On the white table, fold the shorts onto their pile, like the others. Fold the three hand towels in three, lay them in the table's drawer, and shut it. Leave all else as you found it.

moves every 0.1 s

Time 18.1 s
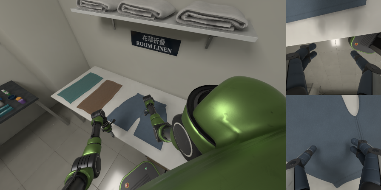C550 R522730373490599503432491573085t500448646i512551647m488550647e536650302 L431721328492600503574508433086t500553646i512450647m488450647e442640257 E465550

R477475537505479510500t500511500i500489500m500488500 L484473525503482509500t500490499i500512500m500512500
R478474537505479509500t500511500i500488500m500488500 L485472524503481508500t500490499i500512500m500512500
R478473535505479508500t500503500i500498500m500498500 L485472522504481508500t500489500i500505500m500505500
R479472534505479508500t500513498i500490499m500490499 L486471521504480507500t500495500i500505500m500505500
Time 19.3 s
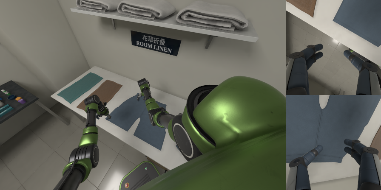C550 R503704404467594500406467509055t500464645i512535647m488536646e529639322 L419694348471596500595529491053t500536645i512465647m488465647e439633265 E465550

R486465526505478502500 L494468515504479502500
R487464525505477501500 L495467515504479501500
R487463525505477501500 L496468514504479500500
R488463524505477500500 L497467513504480500500
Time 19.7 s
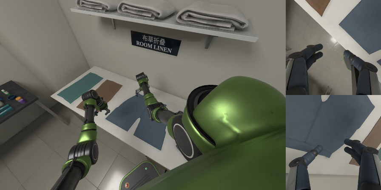C550 R499693412466594496407466484055t500464645i512535647m488536646e527634327 L418684353471596497594530514054t500536645i512465647m488465647e438631268 E465550

R489463523505477499500 L498467513504480499500
R491462523505477498500 L499467512504480498500
R492462522505477497500 L500467512504480498500
R493461522505478497500 L501466512504480497500
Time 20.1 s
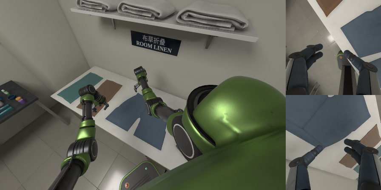C550 R496682420470595493414470460055t500464645i512535647m488536646e524628333 L417674358473596495589527535054t500536645i512465647m488465647e438628270 E465550

R493460522506478496500 L502467512504480497500
R494460521506478495500 L503466512505480496500
R495460521506478495500 L503466512505480495500
R496459521505478494500 L504466511505480494500
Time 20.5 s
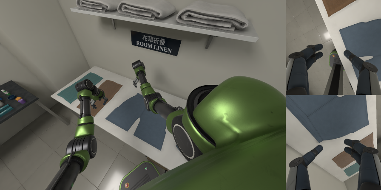C550 R494670427476597492424476439055t500464645i512535647m488536646e521622338 L419664362479597494581521555054t500536645i512465647m488465647e437625273 E465550

R496458521506478494500 L504465511504481494500
R497457520506478493500 L505465511504481493500
R498456520506479492500 L506464510505481493500
R499455520506479491500 L507464510505481492500
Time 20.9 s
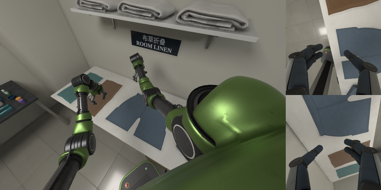C550 R494657434486599493440486422055t500464645i512535647m488536646e519616342 L420653366487599495569513572054t500536645i512465647m488465647e436622275 E465550

R499455520506480491500 L508464510505482492500
R500458518506481491500 L508466510504484491500
R500461516506483492500 L507470509504486492500
R500468513505487493500 L506475507504488493500
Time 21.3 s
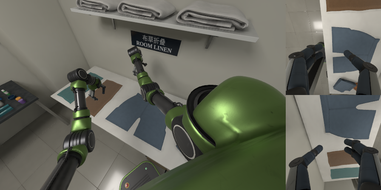C550 R494644440496600497456496410055t500464645i512535647m488536646e517609346 L423643370496600498556504583054t500536645i512465647m488465647e435619278 E465550

R500475509504490494500 L505481504503491495500
R500484505 L503487501
hold
hold
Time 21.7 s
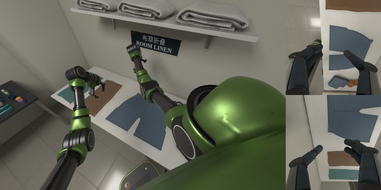C550 R494640443500600500462500408055t500464645i512535647m488536646e516606347 L424639371500600500551500586054t500536645i512465647m488465647e435618278 E465550

hold
R500498498
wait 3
R500498497
hold
R500498496
hold
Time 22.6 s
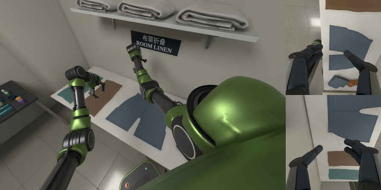C550 R494639442500600500462500408055t500464645i512535647m488536646e516606347 L424639371500600500551500586054t500536645i512465647m488465647e435618278 E465550

hold
hold
R500499498
B506500500
B516500500
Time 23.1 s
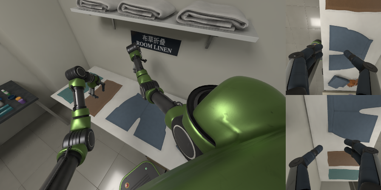C550 R494639443500600500462500408055t500464645i512535647m488536646e515606347 L424639371500600500551500586054t500536645i512465647m488465647e435618279 E465550

L498500499 B523500500
B521500500
B512501500
hold
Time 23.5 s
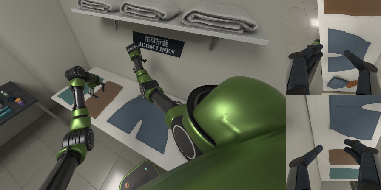C551 R494640442501600499462499408055t500464645i512535647m488536646e517606345 L424640370500600499551501586054t500536645i512465647m488465647e436618276 E465550

hold
hold
hold
hold
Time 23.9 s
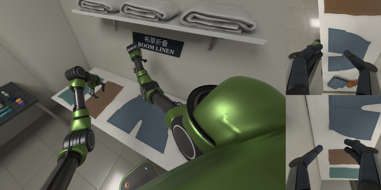C550 R494638443500600500462500408055t500464645i512535647m488536646e515607348 L424638371499600500551500586054t500536645i512465647m488465647e434619280 E465550

hold
hold
hold
hold
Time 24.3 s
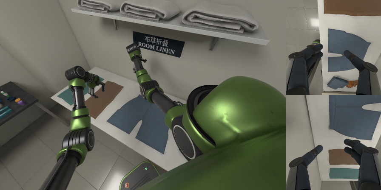C550 R494640442500600499462500408055t500464645i512535647m488536646e516606346 L424640370500600499551500586054t500536645i512465647m488465647e436618277 E465550

hold
L502498496
hold
hold
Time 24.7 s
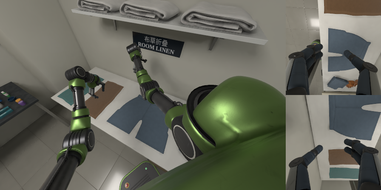C550 R494639443500600500462500408055t500464645i512535647m488536646e515606348 L424639371500600500551500586054t500536645i512465647m488465647e435618279 E465550

R499500499
R499502498e499500501 L499503498e499501501
R500506497e499505501 L500506497e499506501
R501511497e499510502 L500512497e499512501
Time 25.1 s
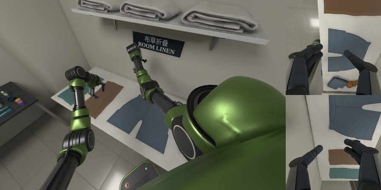C550 R494640442500600500462500408055t500464645i512535647m488536646e516606347 L424639370500600500551500586054t500536645i512465647m488465647e435618278 E465550

R501517497e499516502 L500517497e499517502
R500523498e499520502 L500523498e499522502
R499528498e499524501 L499529499e499525501
R499533498e499526501 L499534499e499528500
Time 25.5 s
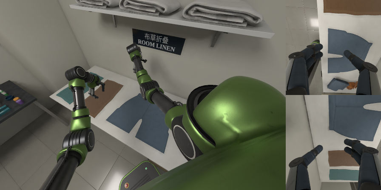C550 R494640442500600500462500408055t500464645i512535647m488536646e516606347 L424639371500600500551500586054t500536645i512465647m488465647e435618278 E465550

R500532498e499527501 L500534498e499528500
R500530498e499526501 L500531498e499528501
R500529498e499526501 L500529497e499528501
R500529498e499526502 L500529498e499527501
